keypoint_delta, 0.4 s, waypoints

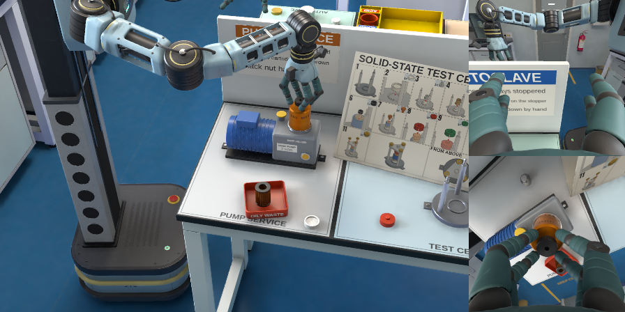R 128 1051 1382, -1 100 0, 70 1 -71, 22, tips 19 -19 131, 19 19 131, -19 19 131, -19 -19 131. L -16 957 1746, -24 11 -96, -97 1 25, 112, tips 19 66 131, 19 -66 131, -19 -66 131, -19 66 131. Base. Camera 2050, -3 67 74, 100 5 0

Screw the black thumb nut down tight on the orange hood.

R500500500497500467501500533t500506500i500494500m500493500r500507500 L500500500 B500500500
